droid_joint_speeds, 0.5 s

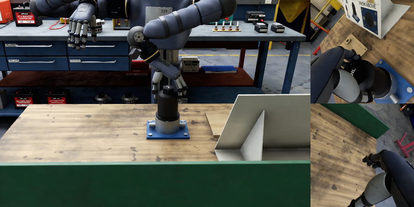R joints 92 54 -67 127 -110 97 -113, 473 -191 289, 0 0 -100, 100 0 0, 96, tips 15 -12 123, 21 106 124, 4 106 125, -13 107 122, -28 104 102. L joints 102 12 -113 83 89 -105 154, 549 119 137, 0 1 -100, -4 -100 -1, 65, tips 15 -9 124, 21 -89 125, 3 -89 126, -13 -83 122, -28 -85 109. Torso joints 725. Camera 1455 265 551, -88 -18 -43, -21 98 1

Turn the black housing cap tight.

[0.00, 0.00, 0.00, 0.00, 0.00, 0.00, 0.00, 0.00, 0.000, 0.000, 0.000, 0.000, 0.000, 0.000, 0.000, 0.000, 0.000, 0.000, 0.000, 0.000, 0.000, 0.000, 0.000, 0.19, 0.41, -0.14, 0.79, -0.74, 0.74, -1.11, 0.49, 0.002, -0.030, -0.008, 0.001, 0.022, -0.004, 0.002, 0.016, -0.003, 0.000, 0.007, 0.000, 0.000, 0.006, 0.000, 0.000]
